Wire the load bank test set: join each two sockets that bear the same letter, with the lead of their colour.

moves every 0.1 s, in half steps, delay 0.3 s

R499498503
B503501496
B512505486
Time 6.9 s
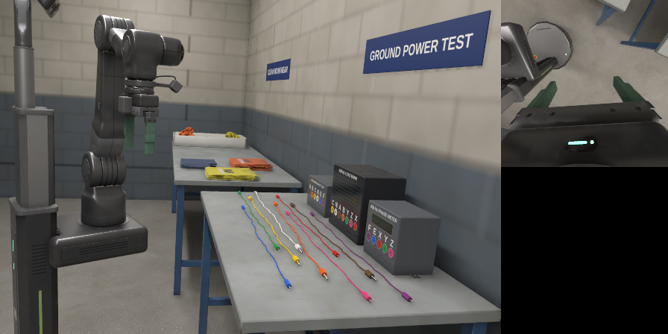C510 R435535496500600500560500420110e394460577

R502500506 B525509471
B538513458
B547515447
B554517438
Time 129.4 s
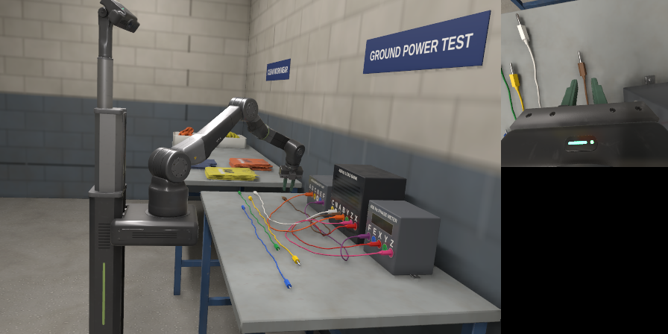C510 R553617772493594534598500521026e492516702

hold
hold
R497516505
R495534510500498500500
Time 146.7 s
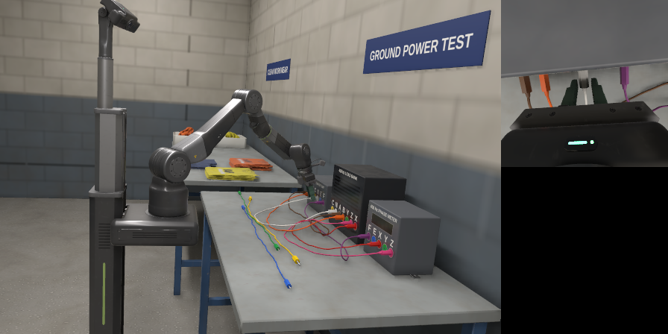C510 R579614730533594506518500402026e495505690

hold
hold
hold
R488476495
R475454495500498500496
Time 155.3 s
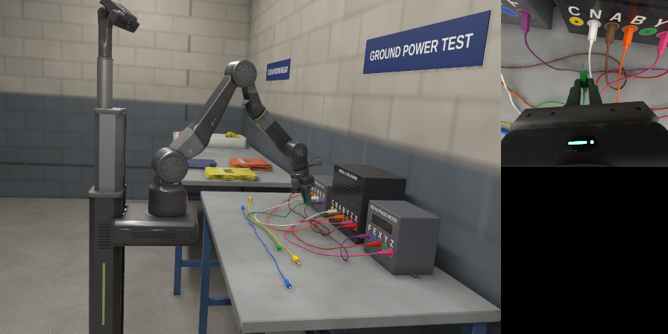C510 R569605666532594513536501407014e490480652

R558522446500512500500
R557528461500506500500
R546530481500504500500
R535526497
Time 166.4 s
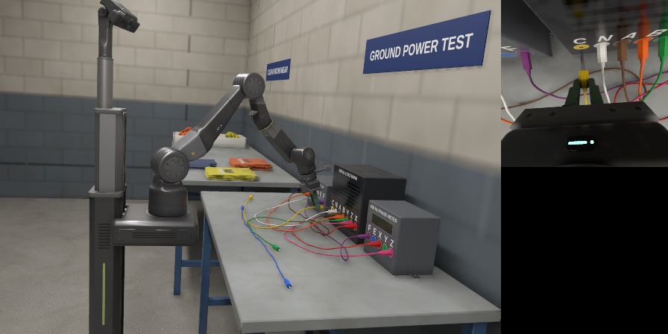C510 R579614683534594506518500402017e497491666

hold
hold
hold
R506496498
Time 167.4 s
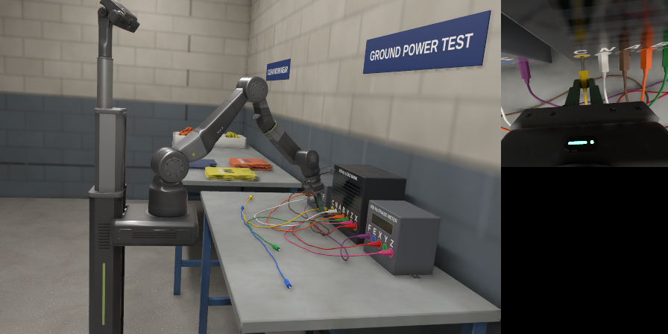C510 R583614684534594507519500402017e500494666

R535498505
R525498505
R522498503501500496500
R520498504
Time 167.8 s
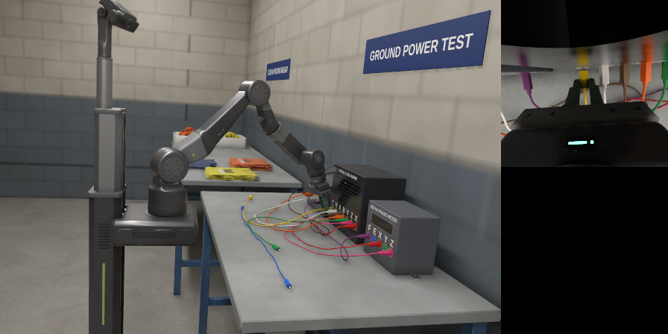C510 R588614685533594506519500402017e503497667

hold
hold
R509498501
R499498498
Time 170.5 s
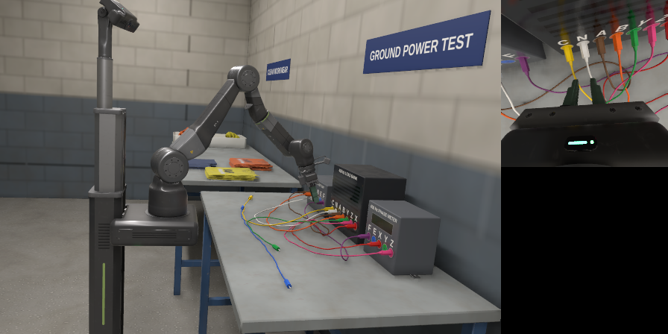C510 R571603672535594500498500400022e488481660

R445502421499538503500
R448502422499538503500
R448500422500538500500
R446500423499538498500
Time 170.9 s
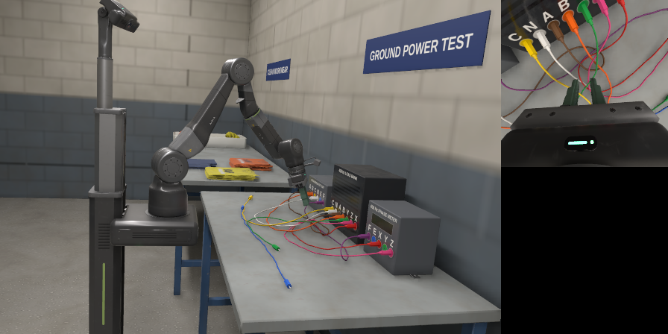C510 R559603656533594490470500404022e484476654

R444502423500540500500
R445502425500540500500
R446502423500538500500
R446504423500538500500
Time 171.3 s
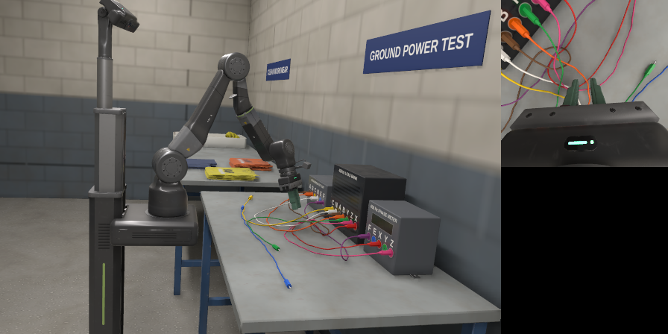C510 R546604637528594480441500419022e480473648

R446508423500538500500
R448516424498538501500
R453524425498538501500
R462540428500532500500
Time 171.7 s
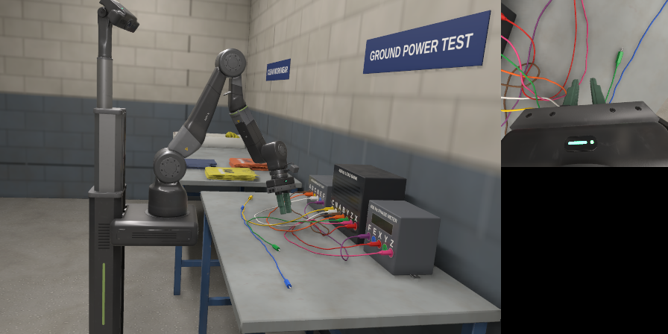C510 R536605623522594474423501436022e478471641

R473554435500526500500
R485556454500516500500
R498546475500506500500
R499526490
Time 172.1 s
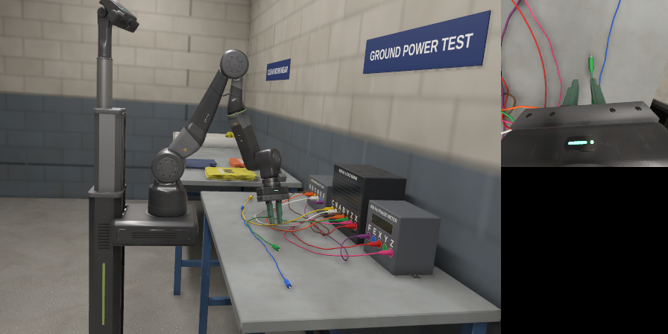C510 R528613608515594469410500457022e485475633

R499508498
hold
hold
R502516493500498500500
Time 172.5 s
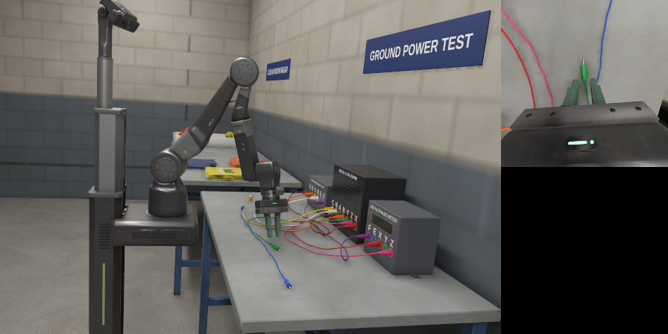C510 R527620604514594469409500459022e492479629

R505536488500496500500
R504540486
R501530489
R501516496
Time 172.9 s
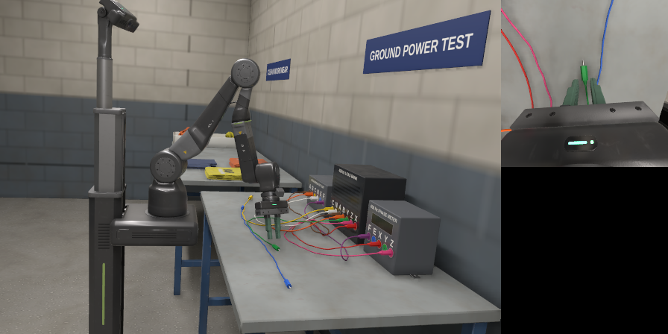C510 R528624603514594469409500458022e496482626

hold
hold
R498498501500498500478
hold
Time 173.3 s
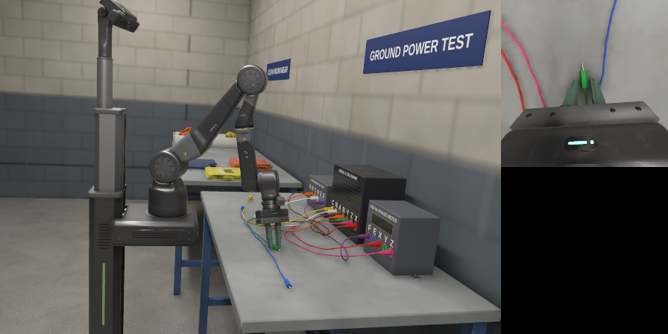C510 R529628602514594469409500458022e499485623

hold
hold
hold
hold
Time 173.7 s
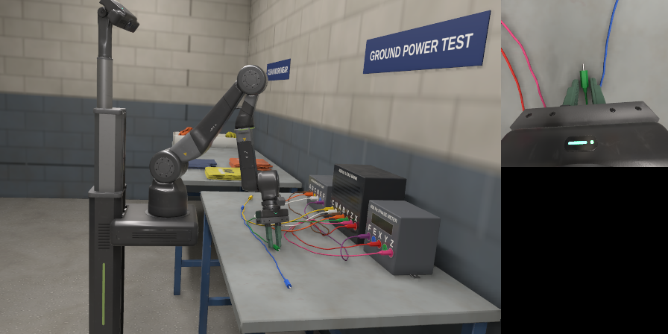C510 R529628602514594469410500457016e499485622

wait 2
R494474508
R492446513499498498500
R494418514499490498500
R502406508498480501500
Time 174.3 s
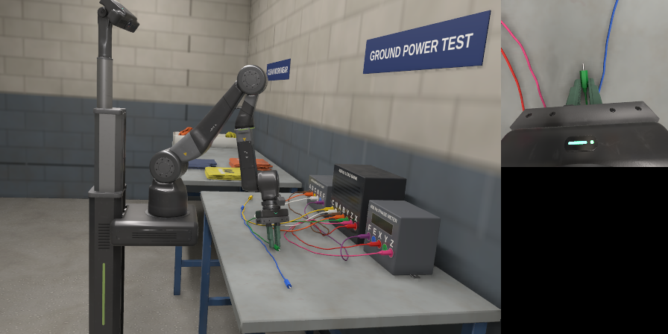C510 R528625603515594469410500457014e498484624

R527424493498470501500
R554450478500464500500
R571472467500464500500
R574482464498462501500
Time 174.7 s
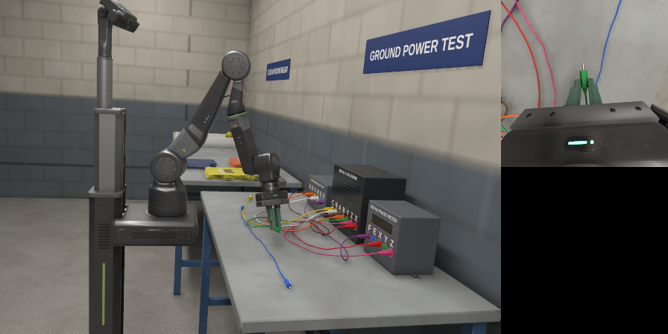C510 R530609603520594471417500445014e481472630

R574490464498462501500
R574492464498462501500
R572496462498460501500
R573496464499460498500
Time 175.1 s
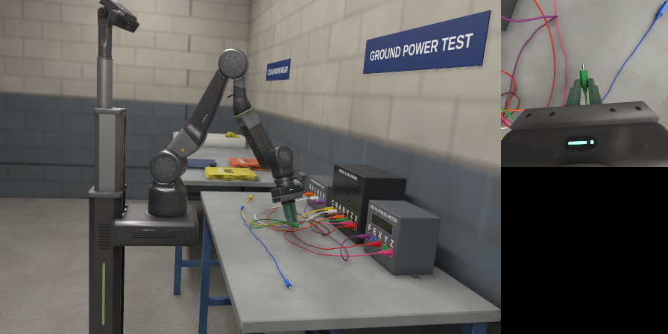C510 R546605596526594478435500424014e484474626

R573496464499462498500
R573498464500462500500
R573498464500460500500
R573500464498460501500
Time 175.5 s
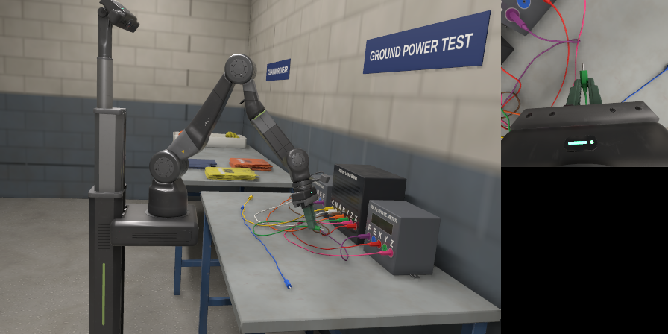C510 R562604587532594486459500409014e490478621

R573500466497462499500
R574504468499462498500
R572508470500462500500
R574512474500462500500
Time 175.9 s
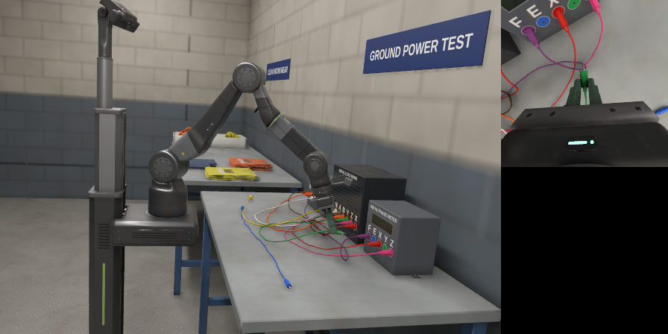C510 R581605578534594496490500400014e499486614

R572518481499470498500
R567524487499478498500
R553526496499488498500
R537526503499494498500
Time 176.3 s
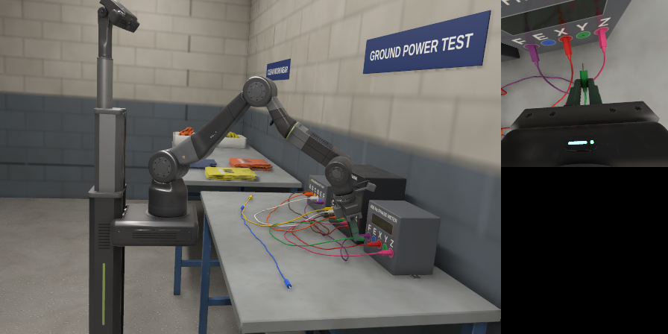C510 R595608573534594505513500401014e509498607

R519514507
hold
hold
hold
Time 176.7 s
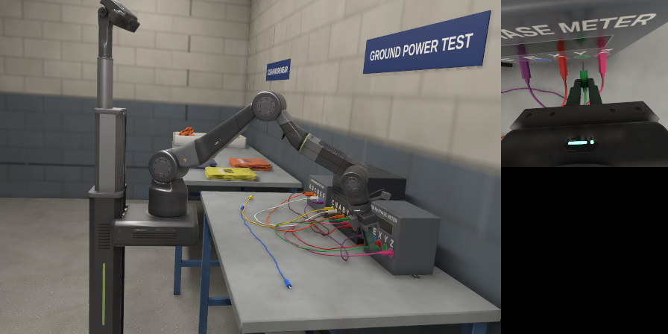C510 R604614573534594507519500402014e515507606

R498498501
hold
R501500502
R510500505501500502500
R517500507
R523500507
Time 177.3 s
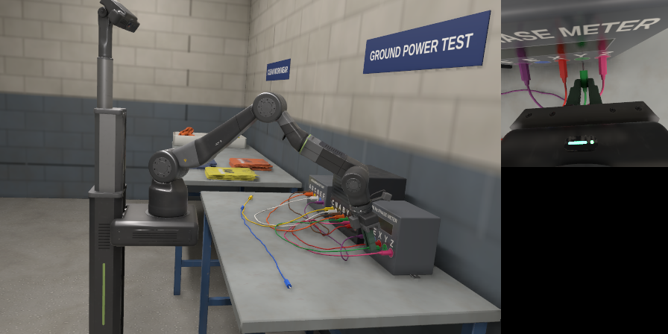C510 R604613573535594506519500402014e515507606

R525498507
R530498507
R528498508499500498500
R521498506
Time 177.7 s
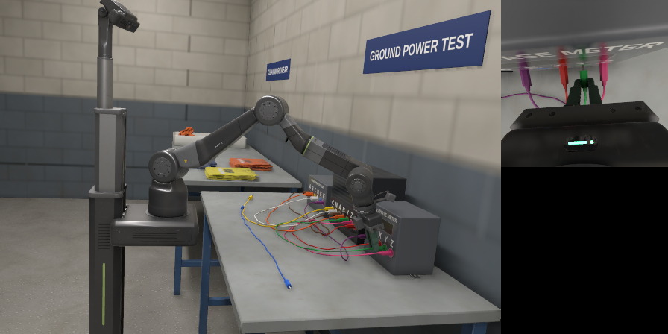C510 R609614574533594507519501402014e518511606

hold
hold
R509498501
R500498500
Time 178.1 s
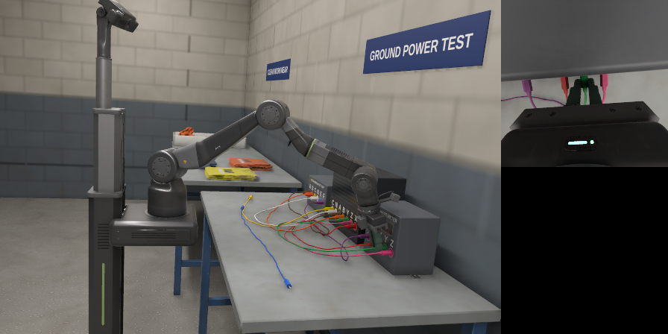C510 R610614574531595507519501402014e519513606

R496498501
R496498501499500496510
R499498503499498498509
hold
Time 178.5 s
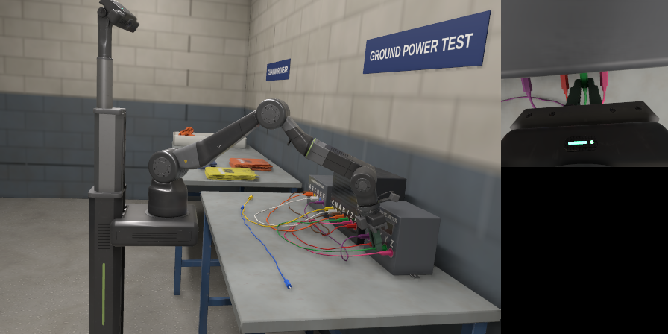C510 R610614574533594506519500402014e518512606

hold
R496496501
hold
hold
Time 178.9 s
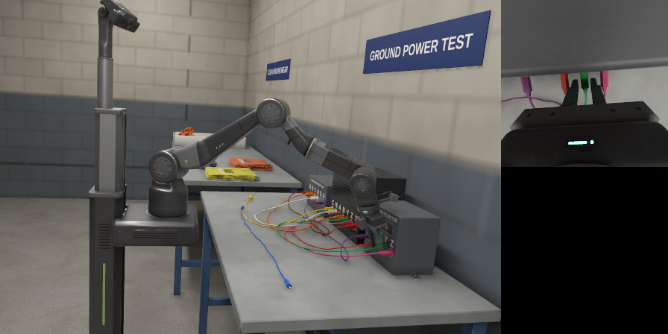C510 R610614574533594506520500402023e518512607

hold
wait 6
R487476500
R474454498500502500500
R450446489500512500500
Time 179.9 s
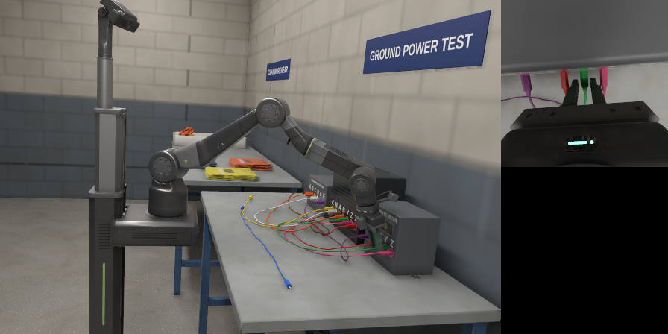C510 R609614574533594507520500402023e518511606

R431454480500522500500
R429470476500530500500
R437486474500536500500
R443496472500536500500
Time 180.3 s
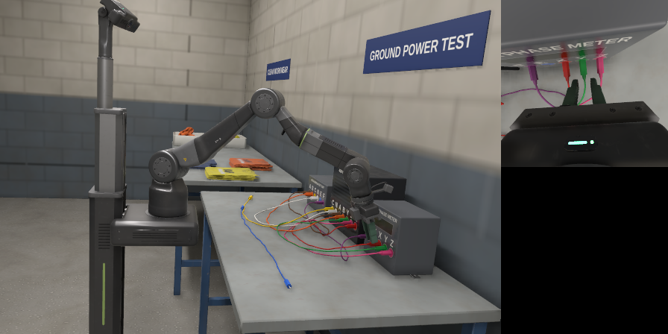C510 R600604571534594504512500401023e510500607

R443498472500536500500
R441498475500536500500
R441498475500536500500
R441498473500536500500
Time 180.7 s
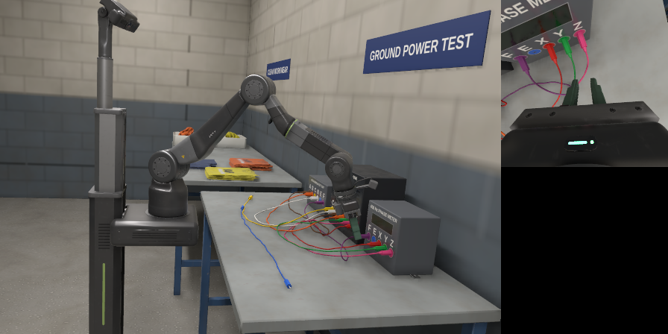C510 R587603565534594495485500401023e503492607

R441500473501536502500
R441500473501536502500
R441500475498536501500
R441500473498536501500
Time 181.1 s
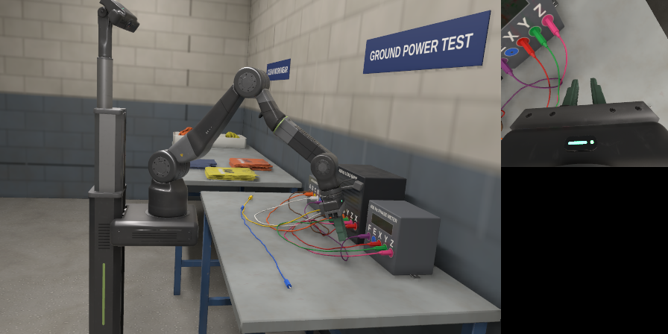C510 R575603560531594486459501409023e497487606

R441500473500536500500
R441502473500538500500
R441502475500538500500
R441504473500536500500
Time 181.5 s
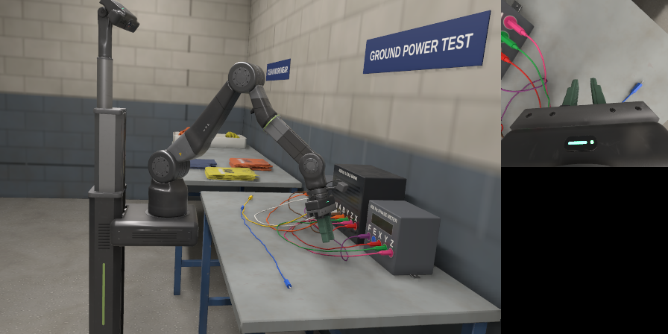C510 R561604553525594478433500426023e493484605

R441506473500536500500
R443508472500536500500
R443510472498536501500
R445514472498536501500
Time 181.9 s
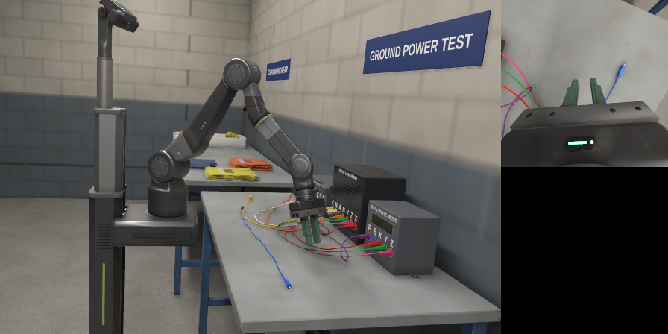C510 R548605547518594472415500447023e490482603

R447522471500536500500
R452538467500534500500
R459552465500528500500
R477552474500518500500
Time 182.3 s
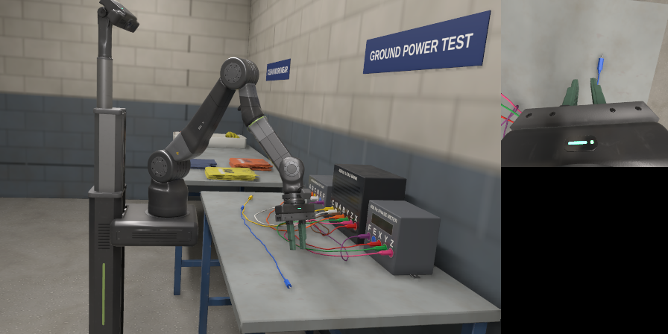C510 R538608541511594468405500468023e488482599

R491542484
R498524494
hold
hold
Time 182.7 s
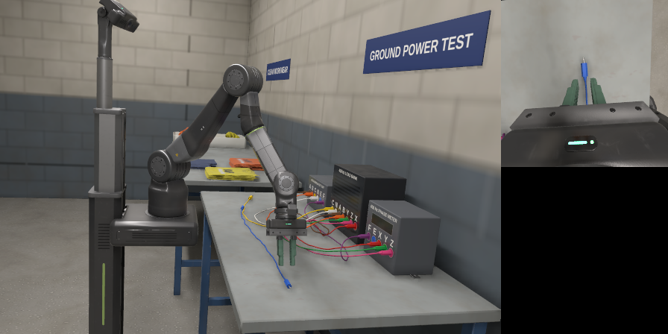C510 R533619535506594467402500482023e493489592

hold
R500516494498502501500
R501534485
R501538485
R501528489
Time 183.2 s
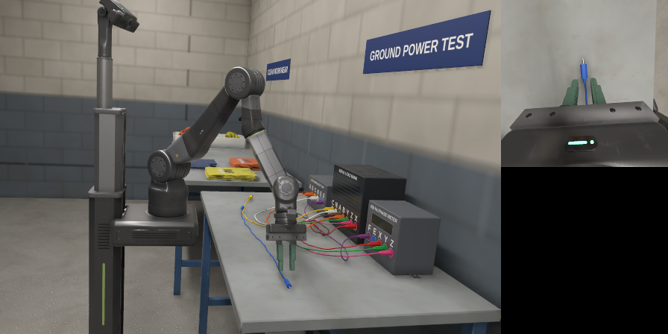C510 R533621535506594467402500482023e494491591

R499514496
hold
hold
R498498501499500498477
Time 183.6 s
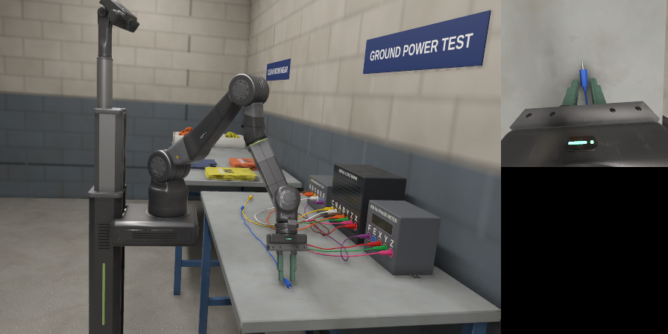C510 R533628532505594466401499483023e497496587

hold
hold
hold
hold
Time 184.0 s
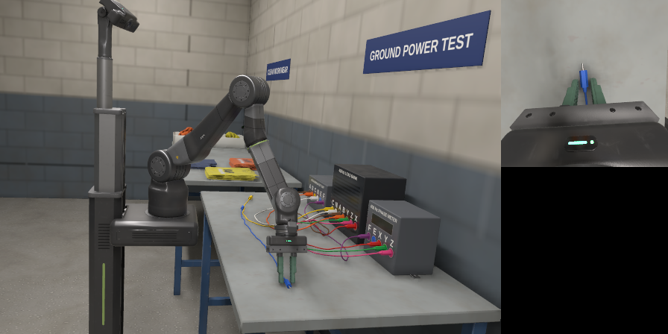C510 R533628532506594466401500483023e497496587

hold
R497474509
R495448518500498500500
R497422522500488500500
R503410522500478500500
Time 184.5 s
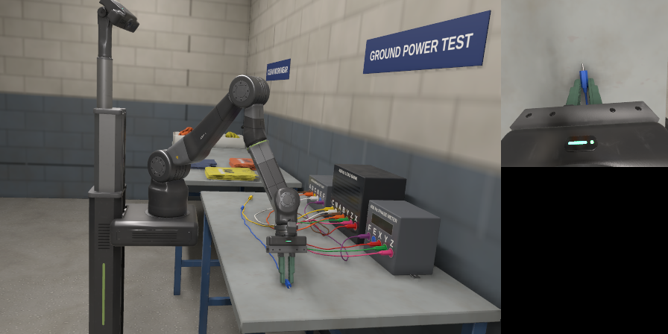C510 R533627532506594466401500483014e496494588

R518424530500470500500
R534450540501466502500
R546472546501464502500
R549482549500464500500
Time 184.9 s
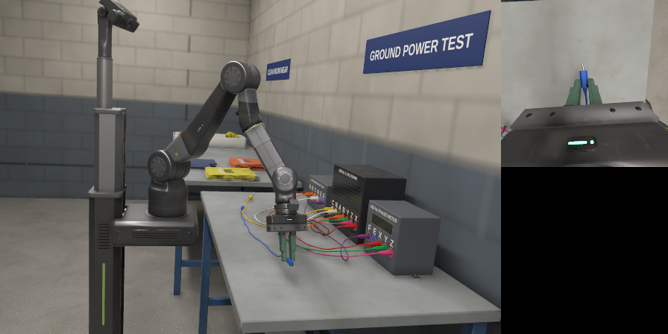C510 R535610537511594467405500469014e488483596

R550486551499462498500
R550490551500462500500
R550494551500464500500
R552498551500464500500
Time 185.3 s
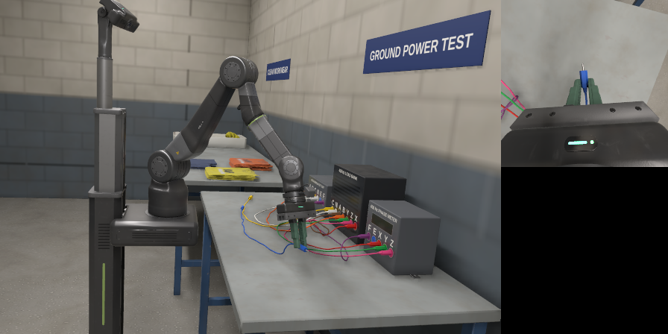C510 R547605549520594472419500441014e488481603

R550498551500462500500
R550498551502462499500
R550498551502464499500
R550498551500464500500
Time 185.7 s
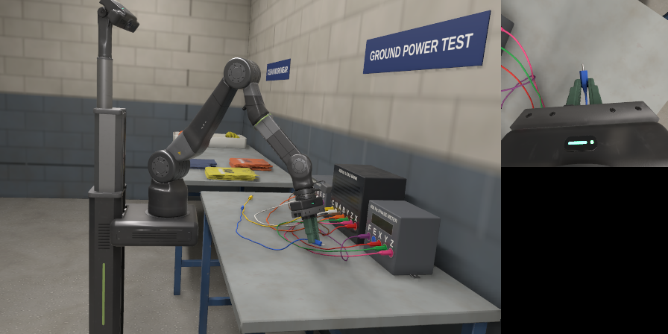C510 R557605558526594477436499423014e491482607

R550498551500462500500
R548498552500462500500
R550498551499464498500
R550500551501464497500
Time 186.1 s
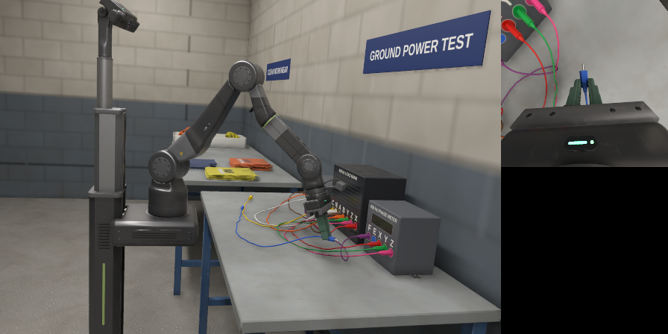C510 R569605568531594486460499409014e495484611

R549504549502464499500
R551504549500462500500
R553508548500462500500
R554512546500464500500
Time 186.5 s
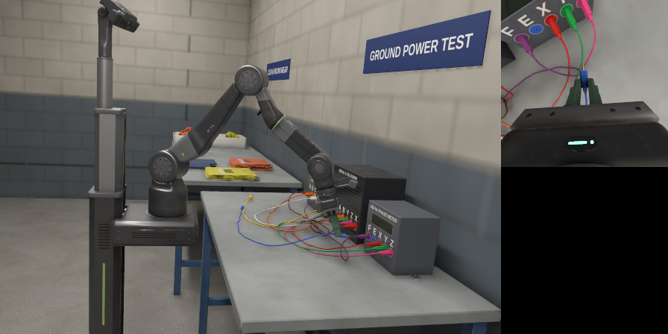C510 R582606580534594496489500401014e500487613

R555520541500470500500
R556524537500478500500
R546526525499488498500
R534526514499494498500
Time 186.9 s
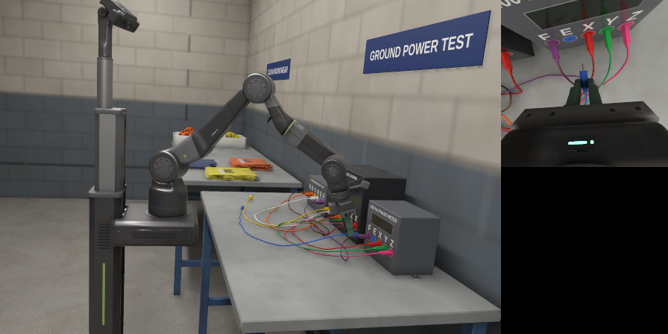C510 R593609588533594504512500401014e507494616

R517514507
R505504503
hold
hold
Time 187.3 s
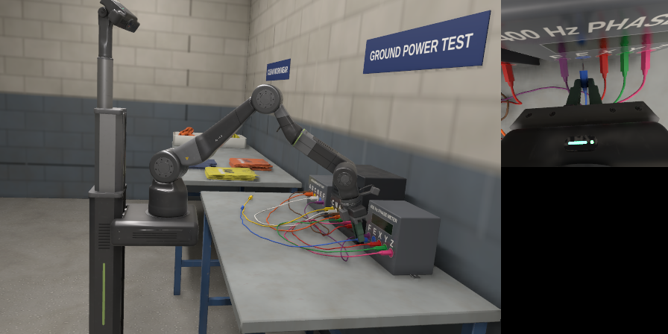C510 R601614592533594506518500402014e513501617

hold
R504496501502500499500
R513494500
R520494502
R523496507
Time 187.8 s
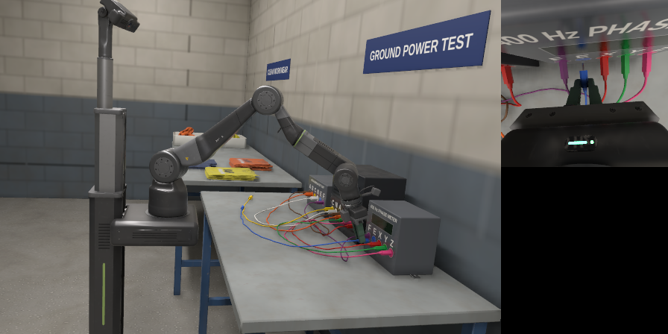C510 R601614592534594506518500402014e514502616

R528498508
R530498507
R527498506
hold
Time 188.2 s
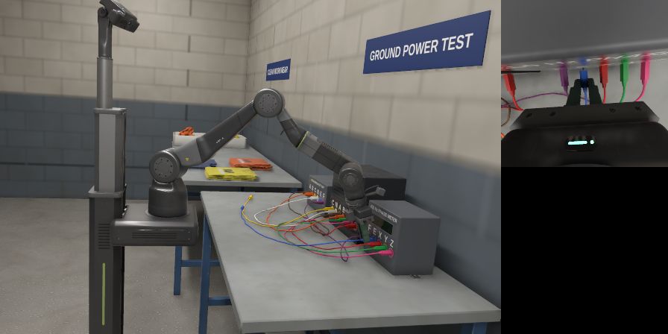C510 R605614592532594507518501402014e516505617

hold
R509498501
R500496500
R496496499
R496496501501500496510
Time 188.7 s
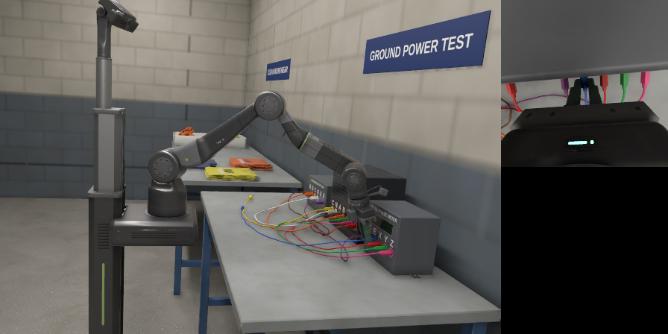C510 R606614593531595507518501402014e516506617

R496496501501500496509
hold
hold
hold
